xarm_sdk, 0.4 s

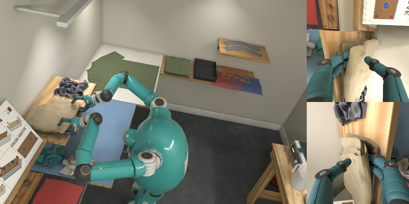R 536 -93 1197, 84 1 -54, -54 -1 -84, 30, tips 0 -24 145, 12 22 147, -12 22 147. L 533 112 1200, 85 0 -53, 53 0 85, 30, tips 0 24 145, 12 -22 146, -12 -23 146. Base. Camera 1 1095 2351, 4 -76 -64, -98 -15 13
right.set_servo_cartesian([535.7, -92.8, 1197.1, -122.7, 0.1, -89.3])
right.set_gripper_position(200)
right.move_thumb(0.0, -24.5, 145.2)
right.move_index(11.5, 22.1, 146.7)
right.move_middle(-11.5, 22.4, 146.9)
left.set_servo_cartesian([532.8, 112.0, 1200.4, 122.2, -0.2, 90.1])
left.set_gripper_position(199)
left.move_thumb(0.0, 24.3, 144.8)
left.move_index(11.5, -21.8, 146.1)
left.move_middle(-11.5, -22.8, 146.3)
base.move(0.0, 0.0, 0.0)

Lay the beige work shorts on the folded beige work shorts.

right.set_servo_cartesian([535.6, -92.7, 1199.2, -123.2, 0.1, -89.3])
right.set_gripper_position(273)
right.move_thumb(0.0, -29.5, 146.2)
right.move_index(11.5, 28.1, 146.7)
right.move_middle(-11.5, 28.4, 146.9)
left.set_servo_cartesian([532.8, 112.3, 1202.0, 122.7, -0.2, 90.1])
left.set_gripper_position(274)
left.move_thumb(0.0, 29.3, 144.7)
left.move_index(11.5, -29.1, 146.1)
left.move_middle(-11.5, -28.2, 146.5)
